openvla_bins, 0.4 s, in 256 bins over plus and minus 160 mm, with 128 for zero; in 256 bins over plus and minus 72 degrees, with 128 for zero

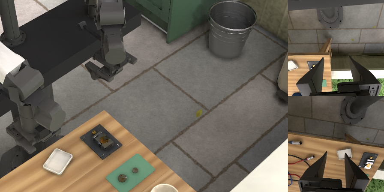R -324 110 1323, -6 68 73, 69 -50 52, 54. L -132 -80 1507, -3 67 74, 66 -54 52, 75. Camera 1195, 5 -66 -75

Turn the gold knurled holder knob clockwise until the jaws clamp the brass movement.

177 105 168 99 134 116 93 173 94 159 128 128 127 255
